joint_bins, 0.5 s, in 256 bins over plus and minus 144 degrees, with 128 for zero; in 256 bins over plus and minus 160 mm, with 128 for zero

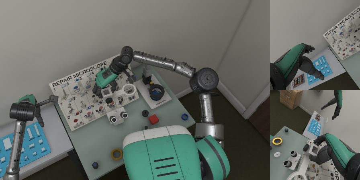R joints 127 31 -95 83 131 -69 -34, 521 0 296, 0 1 -100, 9 100 1, 38, tips 15 21 124, 24 74 125, 6 74 125, -10 42 56, -22 41 51. L joints 103 62 -53 101 75 -98 33, 540 296 341, 0 0 -100, -100 0 0, 96, tips 15 12 123, 21 -106 124, 4 -106 125, -13 -107 122, -28 -104 102. Torso joints 179. Base. Camera -44 184 1229, 47 -27 -84, -48 -88 2

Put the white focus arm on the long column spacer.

131 134 123 128 123 131 139 61 128 128 128 128 128 128 128 128 128 128 128 128 128 128 128 128 128 128 128 128 128 128 255 128 128 128 128 128 128 128 128 128 128 128 128 128 128 128 129 128 128 128
